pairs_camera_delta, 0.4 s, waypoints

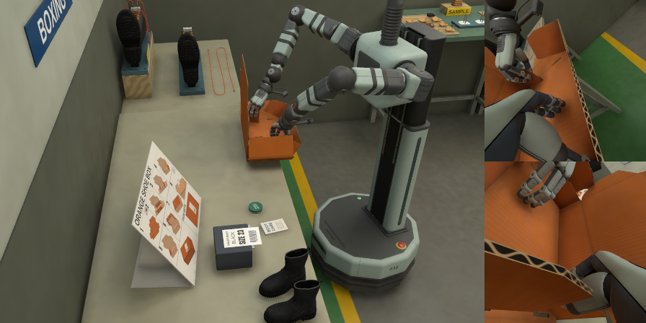R 53 -205 2114, -33 79 51, -42 37 -83, 0, tips 12 31 104, 18 40 105, 4 43 104, -11 46 100. L 168 -91 1989, 2 82 58, 42 52 -74, 81, tips 14 7 103, 18 -89 104, 3 -89 105, -11 -90 102. Base. Camera 1890, -1 -81 -58

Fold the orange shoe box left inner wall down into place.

R: position x=+1 y=+4 z=+7 rotation rx=+0.2 ry=+0.4 rz=-0.7 thumb thumb_x=+7 thumb_y=+25 thumb_z=-11 index index_x=-2 index_y=-18 index_z=-10 middle middle_x=+0 middle_y=-6 middle_z=-3 ring ring_x=+0 ring_y=-3 ring_z=-1 | L: position x=-11 y=-42 z=-32 rotation rx=+0.1 ry=-0.2 rz=-0.1 grip=-1 thumb thumb_x=+1 thumb_y=+0 thumb_z=+1 index index_x=+0 index_y=+0 index_z=+0 middle middle_x=+0 middle_y=+0 middle_z=+0 ring ring_x=+0 ring_y=+0 ring_z=+0 | base forward=+0 left=+0 turn_left=+0.0
